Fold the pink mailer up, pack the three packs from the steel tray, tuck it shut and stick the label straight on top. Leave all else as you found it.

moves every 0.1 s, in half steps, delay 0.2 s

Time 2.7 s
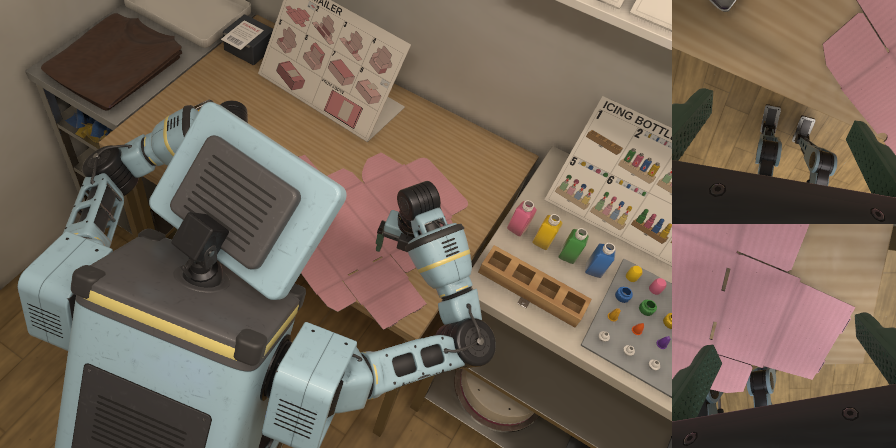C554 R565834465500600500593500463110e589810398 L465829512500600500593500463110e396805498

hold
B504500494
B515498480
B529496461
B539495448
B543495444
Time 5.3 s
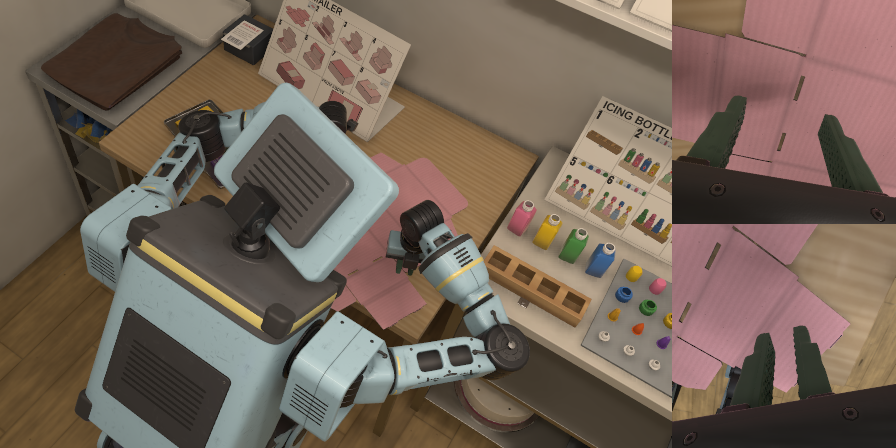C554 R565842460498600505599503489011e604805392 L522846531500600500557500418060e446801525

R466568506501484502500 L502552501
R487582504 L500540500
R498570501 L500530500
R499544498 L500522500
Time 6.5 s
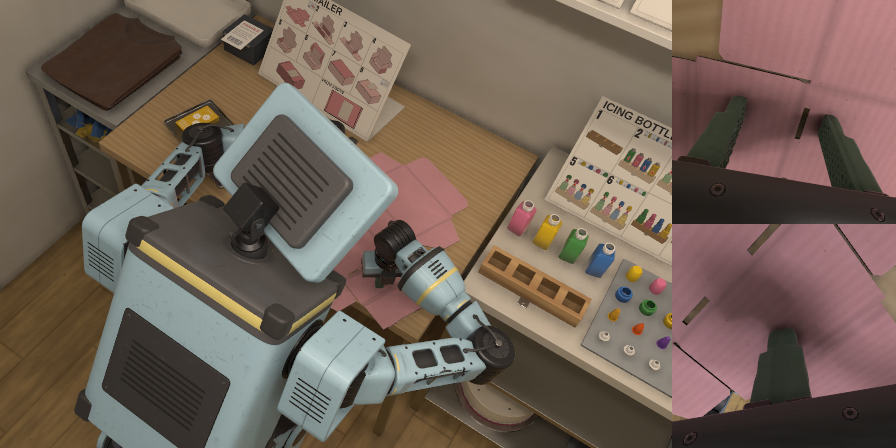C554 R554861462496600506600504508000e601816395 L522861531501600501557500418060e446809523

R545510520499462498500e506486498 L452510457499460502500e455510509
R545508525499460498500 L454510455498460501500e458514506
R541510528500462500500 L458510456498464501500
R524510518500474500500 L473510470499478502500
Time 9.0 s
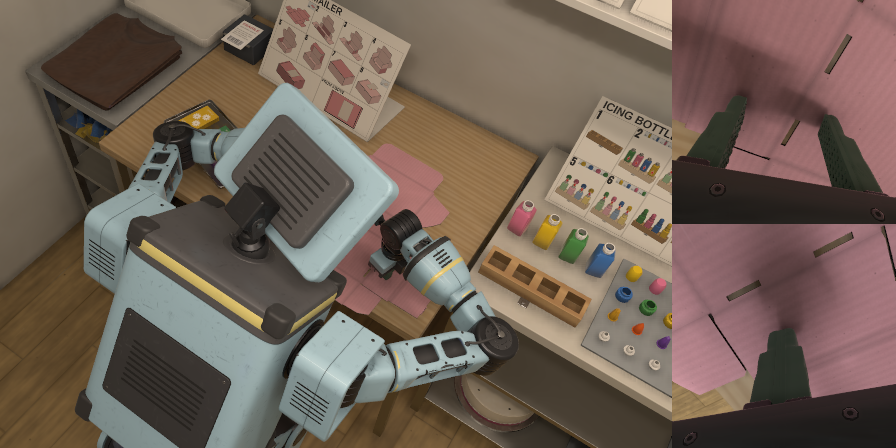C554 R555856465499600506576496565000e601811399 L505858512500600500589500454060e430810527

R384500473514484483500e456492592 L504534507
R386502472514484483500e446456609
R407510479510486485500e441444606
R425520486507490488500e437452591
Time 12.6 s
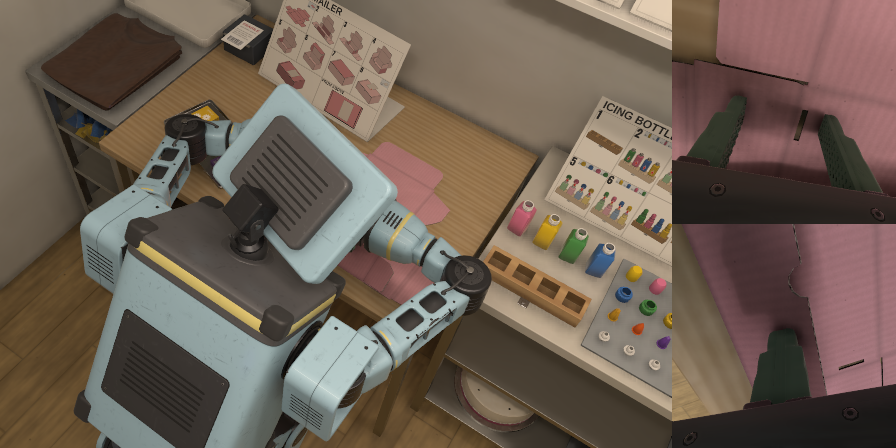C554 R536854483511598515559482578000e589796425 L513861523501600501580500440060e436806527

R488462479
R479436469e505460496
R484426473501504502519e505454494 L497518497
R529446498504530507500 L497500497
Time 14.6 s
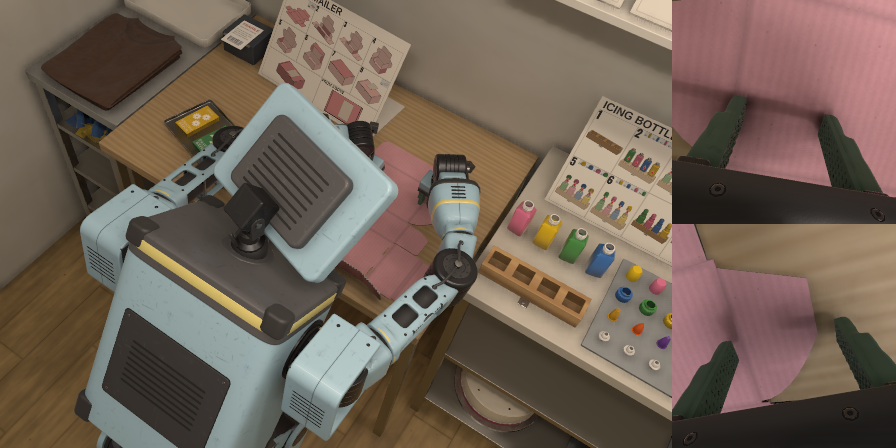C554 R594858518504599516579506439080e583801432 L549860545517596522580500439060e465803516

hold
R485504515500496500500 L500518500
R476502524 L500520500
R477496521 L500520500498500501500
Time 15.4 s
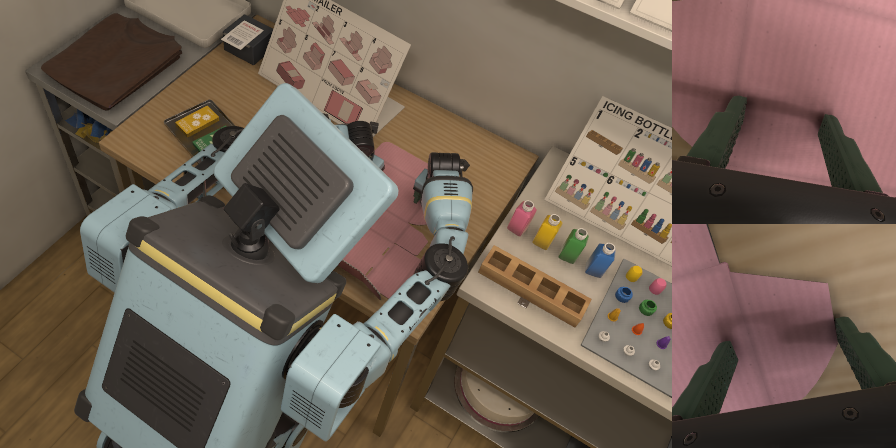C554 R592860521506599515580505440081e579802436 L549860545517596522580500439060e465803516

R484470515
R478470517
R480478516503496503500
R502518499504496507500
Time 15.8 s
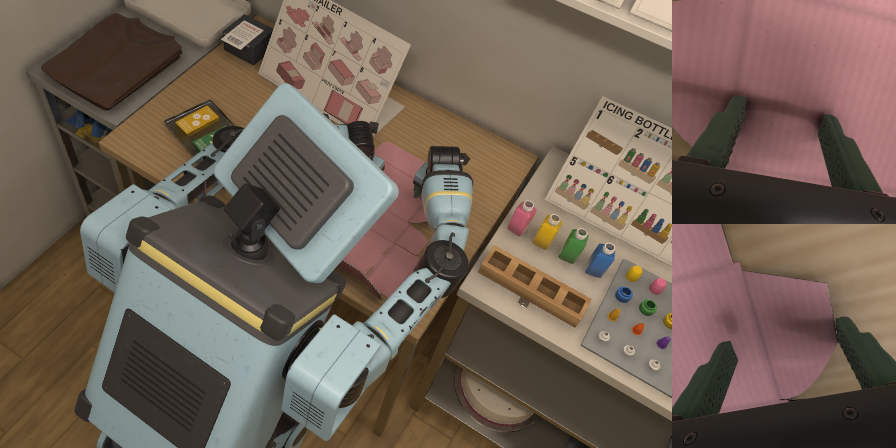C554 R591854521506599515580504440082e578799437 L549860546517596522580500440060e465803516

R525556485507498510500
R512548492507500510500
R488508510506500507500e505500496
R474474520504500507500 L500520500
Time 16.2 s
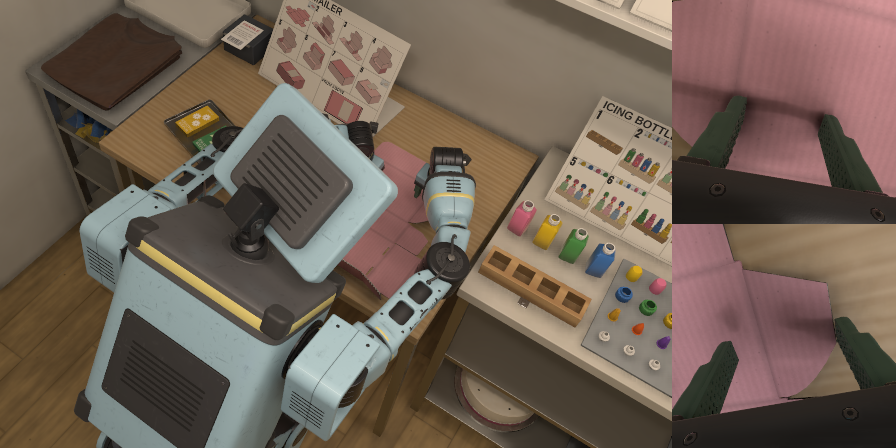C554 R592857521502598518580509441080e580801435 L549860546517596523580500440060e465803516

R473460520504498507500
R465458524507498509500
R462466521508498512500
R476488505504496520500
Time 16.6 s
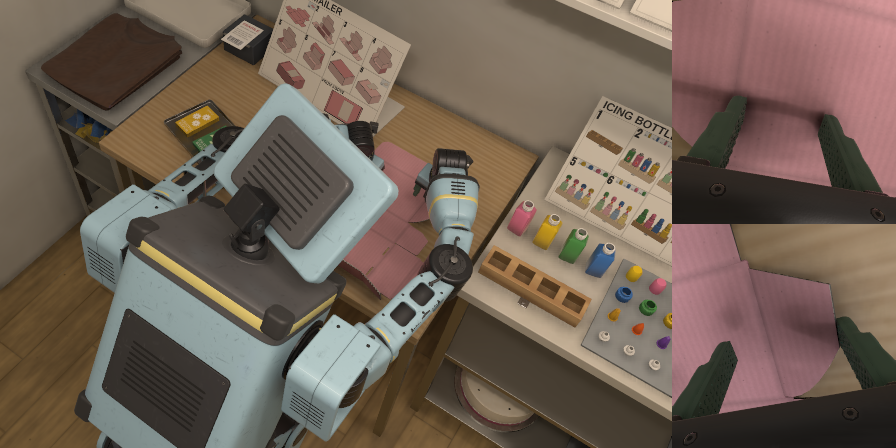C554 R590853522499598521579514441082e581799435 L549860546517596523580500440060e465804516

R494510487501496527476
R504522478500496529500
R502526479499494527460
R489536482497496518471
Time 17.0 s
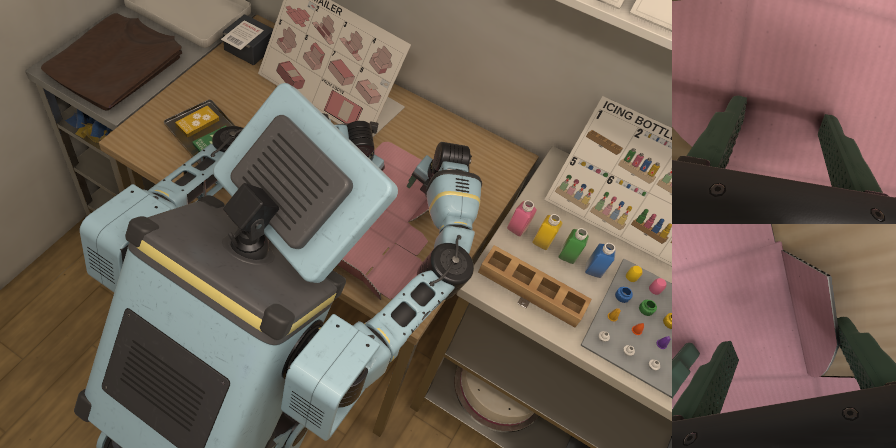C554 R585849523486596523578525443075e581799434 L549860546517596522580500440060e465803516

R475548484494498508500
R475540493497498503468
hold
hold
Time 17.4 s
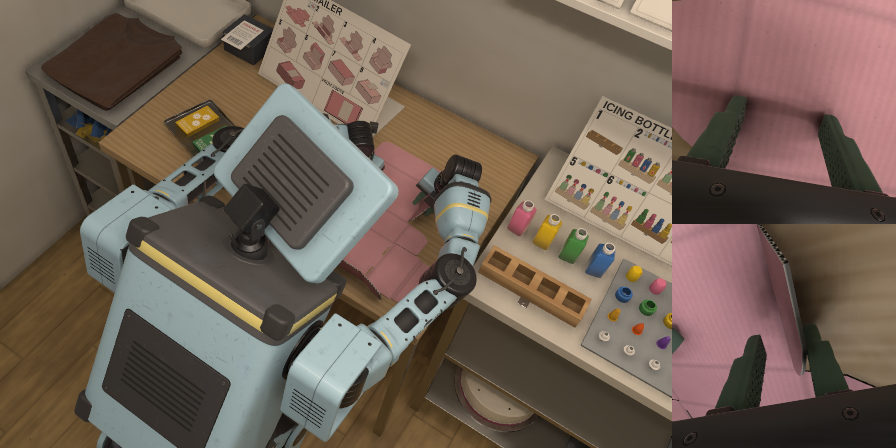C554 R583856518473594521576534444032e583805431 L549860546517596522580500440060e465804516

hold
hold
hold
L500500500
L500482492
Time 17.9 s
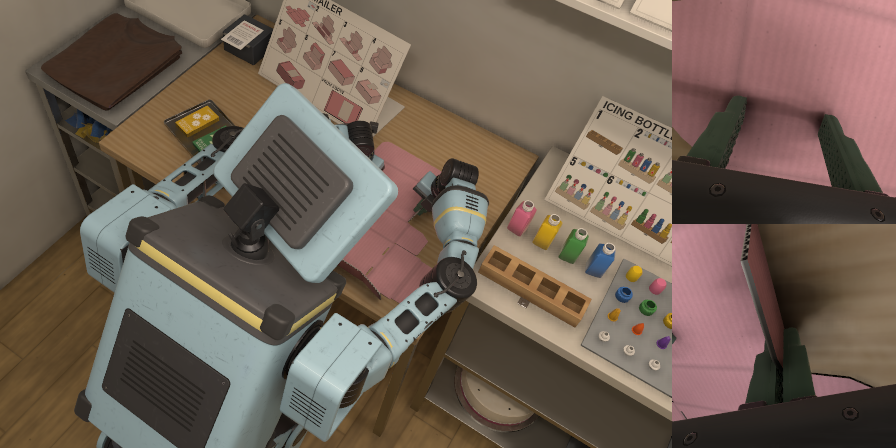C554 R583858518472594521576535445002e583806431 L549860546517596522580500440060e465803516

L489480449498500501500
L475488405499500502500
L467500378497498503500e470504517
L466500366495498504500e480504510
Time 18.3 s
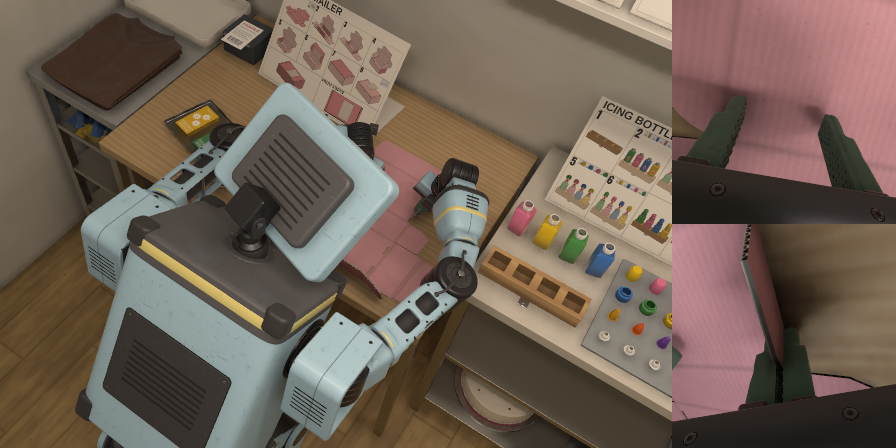C554 R583858518472594521576535445002e583806431 L547858538517596521580500439060e463803517

L464500359495498504500e490508503
L461500357495498504500e501510498
L462502359495498504500e516514489
L463502357495500506500e526516482
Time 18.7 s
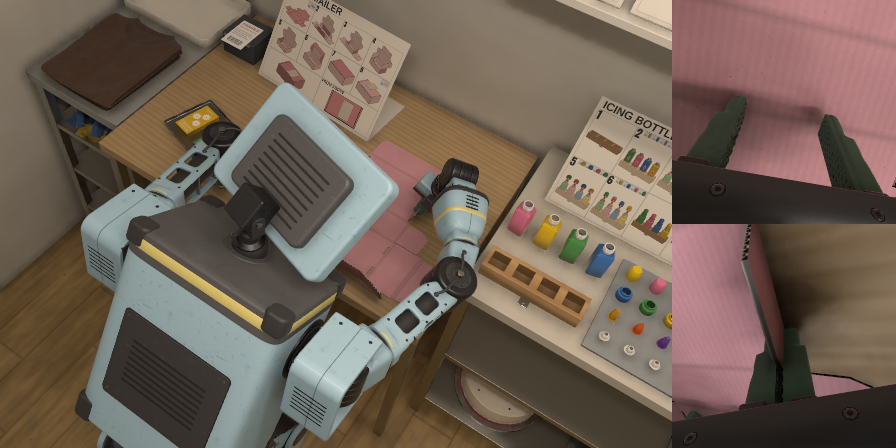C554 R583858518472594521576535445002e583806431 L540857509515597519580500441060e458804520

L473516391e526518482
L485538448
R500496500501500498500 L496540487
R500488500507498496500
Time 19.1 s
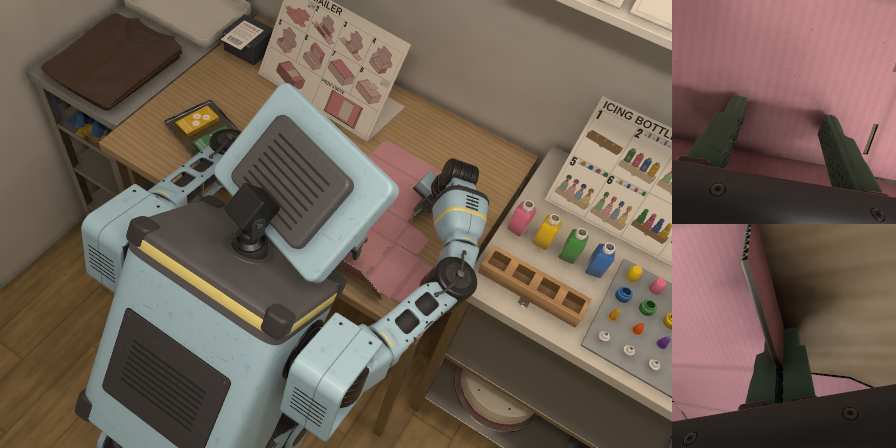C554 R583858518472594521576535445002e583806431 L534859484513598518580500441060e462807517

R496474495520494496500
R492456486535486500500e556506421
R487444477544480502500
R480438466548470501500
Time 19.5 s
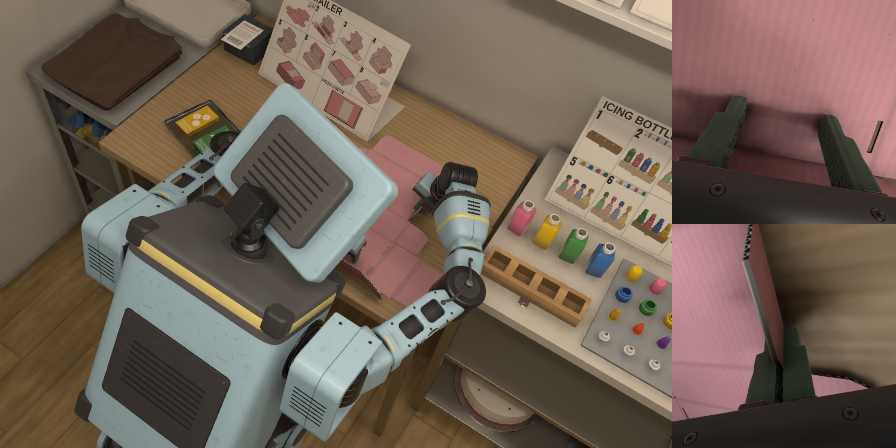C554 R582854517475591531578539450002e588807426 L534860484513598517581500441060e462809516

R473438456555460497500 L499526498
R466444447556450492500
R466454445550442486500
R464466446544436481500
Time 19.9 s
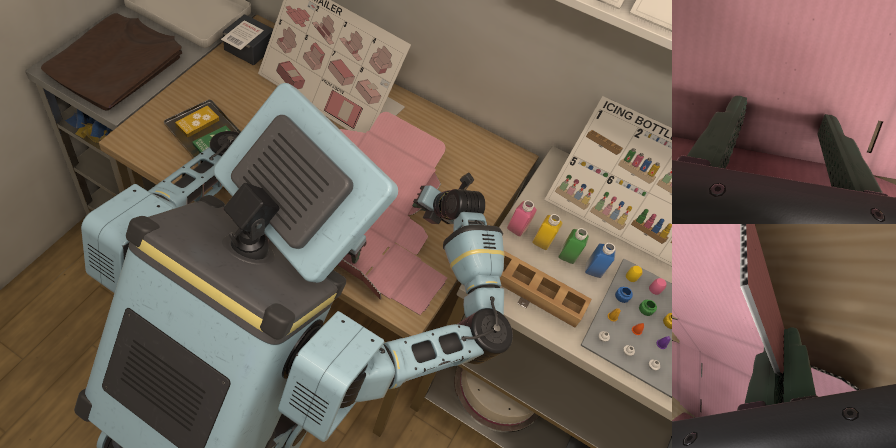C554 R578841510466573559585551486003e599811404 L534860484513598517581500441060e462809516

R464476446541436478500
R462486446537434477500e503512466
R459494445534432474500 L499526498
R457504446527430471500
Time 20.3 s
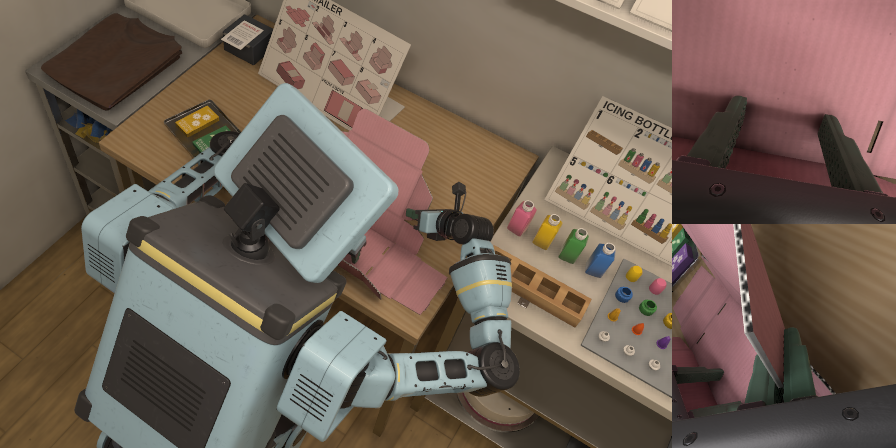C554 R571834498447557563585534540003e602817388 L534860484513598517581500441060e462809516

R457514446523428471500
R463518459516434477500
R471518471510442485500
R473520479505448488500
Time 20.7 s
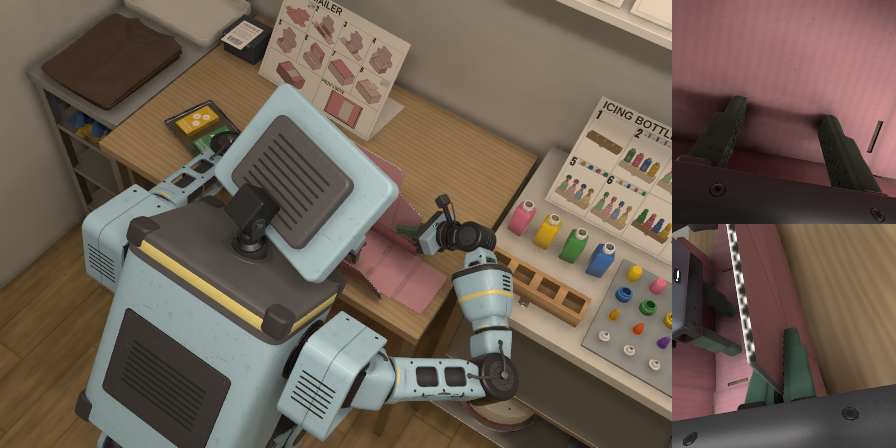C554 R564835486432555548560503580003e602820384 L534860484513598517581500441060e462809516

R474524481504452491500
R474528482500456492500
R477530486498460492500e491498540
R480530489496464495500e491496540
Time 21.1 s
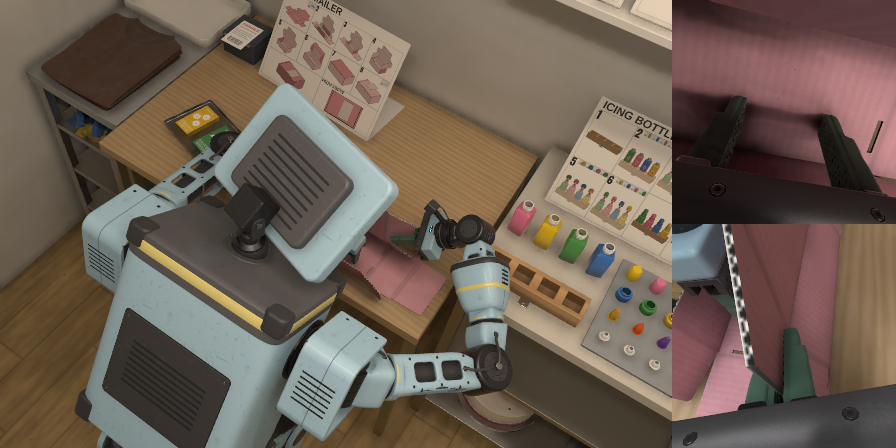C554 R560839482424559528528490596003e600822390 L533860484513598517580500440060e462809516

R480532489494468495500
R483534490493472498500
R483534490491478498500
R485532492492486500500
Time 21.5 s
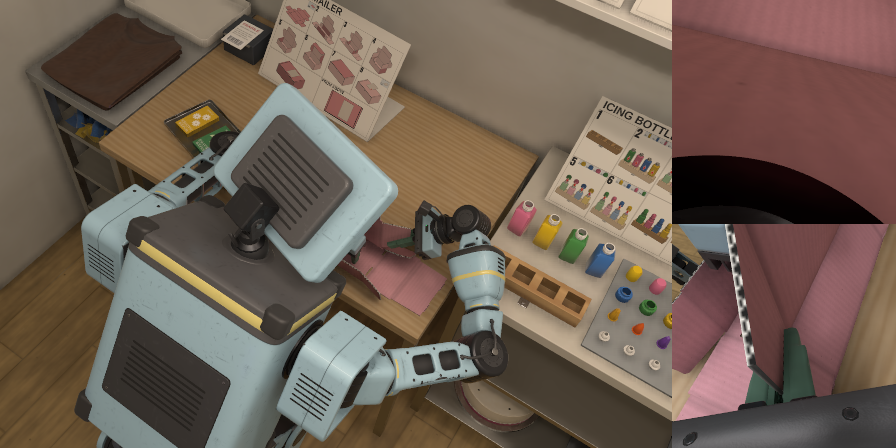C554 R559842480423563512505486599003e599821397 L533860484513598517580500440060e462809516

R486528494
R497506505485512506500
R510480520479534514500
R523462537487546512500
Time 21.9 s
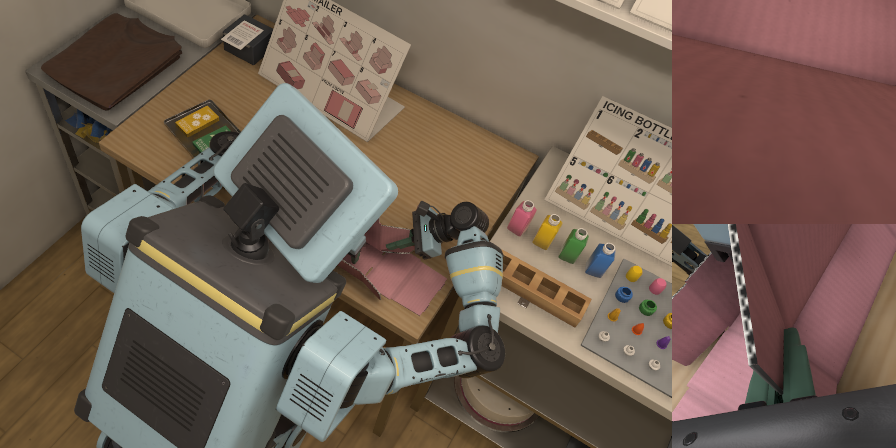C554 R558843480422563508500487599003e597821400 L533860484513598517580500440060e462809516

R531458549501546502500
R537472558509542495500
R539484564510540493500e505488496
R536496558503530497500e501488512
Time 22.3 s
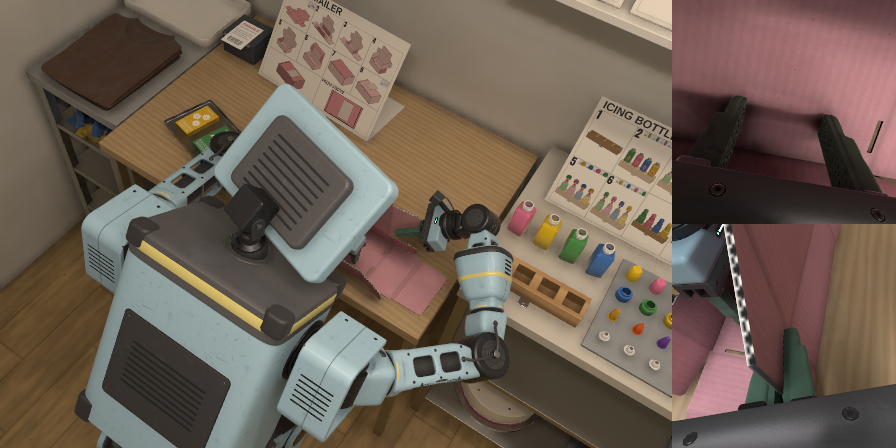C554 R564835487424558530531491595003e599820396 L533860484513598517580500440060e462809516

R531504549498516499500 L499526498499500502500
R517504529494510500500
R502498508494510500500
R488492487492512502500
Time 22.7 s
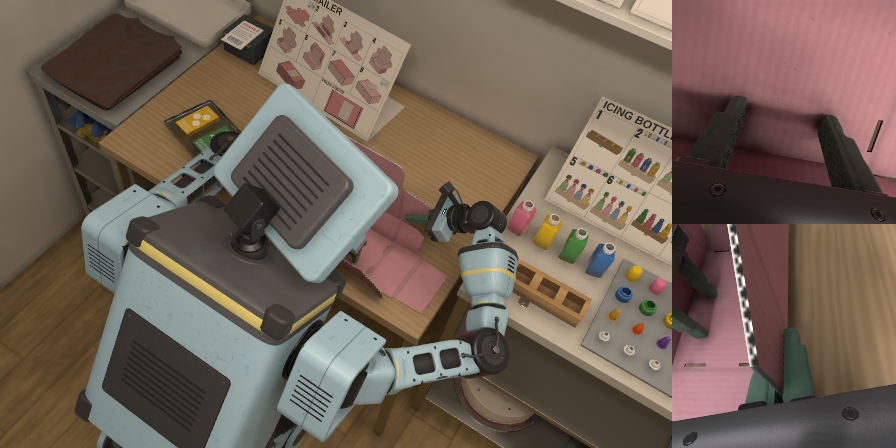C554 R571835497430557543545490589003e599819398 L534860484513598518581500442060e462809516

R480490474487514506538
R484494482488510503500
R496500493
hold
